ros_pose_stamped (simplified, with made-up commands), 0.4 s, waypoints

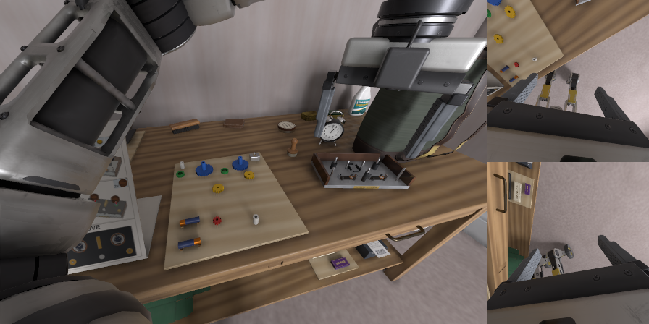R 421 -418 936, -1 0 -100, -26 -97 0, 110. L 404 5 1058, 0 0 -100, 0 -100 0, 110. Base. Head 30 36. Camera 116 44 1180, 70 40 -59, 50 -87 0
right_pose: {position: {x: 0.4213, y: -0.4183, z: 0.9362}, orientation: {x: -0.992, y: 0.130, z: 0.003, w: 0.000}}
right_gripper: {position: 0.1100}
left_pose: {position: {x: 0.4036, y: 0.0055, z: 1.0583}, orientation: {x: 1.000, y: 0.000, z: 0.000, w: 0.001}}
left_gripper: {position: 0.1100}
base: {forward: 0.0000, left: 0.0000, turn_left: 0.000}
head: {pan: 0.524, tilt: 0.628}

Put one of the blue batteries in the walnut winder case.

right_pose: {position: {x: 0.4213, y: -0.4183, z: 0.9363}, orientation: {x: -0.991, y: 0.130, z: 0.002, w: 0.000}}
left_pose: {position: {x: 0.4034, y: 0.0061, z: 1.0581}, orientation: {x: 1.000, y: 0.000, z: 0.000, w: 0.000}}
base: {forward: 0.0000, left: 0.0000, turn_left: 0.246}
